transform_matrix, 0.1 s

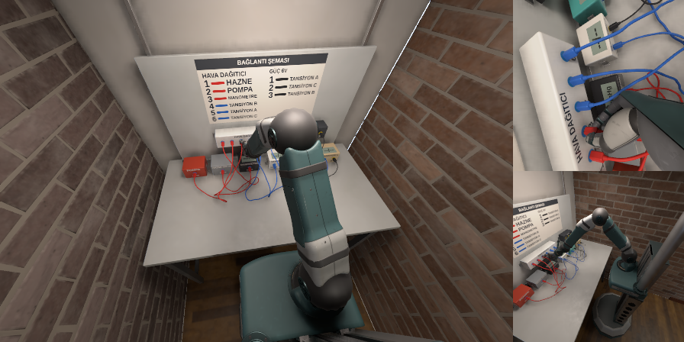R 723 157 201, 88 45 -13, 2 -31 -95, 3, tips 16 33 124, 16 58 126, 7 45 64. Base. Head -7 50. Camera 16 164 811, 64 -8 -77, -12 -99 0
matrix: 0.466 0.020 0.884 0.723 -0.838 -0.311 0.449 0.157 0.284 -0.950 -0.128 0.201; gripper: 0.003; thumb: 0.016 0.033 0.124; index: 0.016 0.058 0.126; middle: 0.007 0.045 0.064
base: 0.000 0.000 0.000
head: -0.119 0.874

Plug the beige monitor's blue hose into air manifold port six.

matrix: 0.477 0.041 0.878 0.725 -0.823 -0.330 0.462 0.158 0.309 -0.943 -0.124 0.203; gripper: 0.000; thumb: 0.019 0.066 0.109; index: 0.023 0.025 0.108
